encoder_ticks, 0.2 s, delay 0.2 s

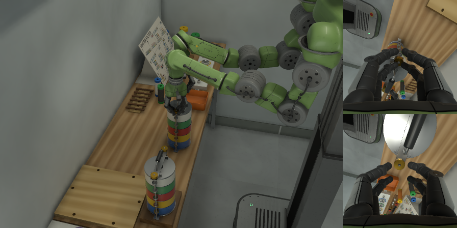R joints -13 15 57 42 118 150 111, 578 -83 269, -1 0 -100, 94 35 -1, 34, tips 18 -25 147, 18 25 147, -18 25 147, -18 -25 147. L joints -13 9 84 10 134 129 -13, 568 85 273, 0 0 -100, 94 35 0, 5, tips 19 11 146, 18 -10 146, -18 -11 146, -18 10 146. Torso joints 842. Base. Camera 293 1244 1224, 19 -75 -63, -97 -24 -1
1899,2218,2691,2521,3394,3751,3308,34,18,-25,147,18,25,147,-18,25,147,-18,-25,147,1899,2147,3001,2163,3572,3510,1905,5,19,11,146,18,-10,146,-18,-11,146,-18,10,146,842,0,0,2048

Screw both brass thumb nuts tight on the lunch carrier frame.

1903,2225,2652,2545,3423,3719,3330,34,18,-25,147,18,25,147,-18,25,147,-18,-25,147,1901,2147,2958,2183,3595,3475,1926,6,19,11,147,18,-11,146,-18,-11,146,-18,11,146,841,0,0,2048
